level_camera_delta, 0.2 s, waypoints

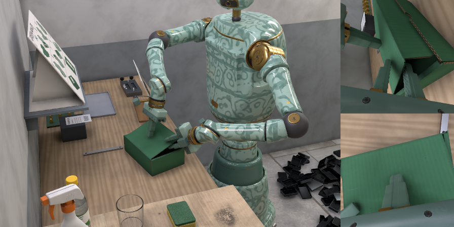R -96 801 1381, -22 96 -15, -54 0 84, 0. L -15 809 1319, -73 50 46, 43 87 -24, 23. Base. Camera 917, -1 46 89, 100 2 0

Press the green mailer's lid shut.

R500500500500500500500 L508491485488504494505 B500500500
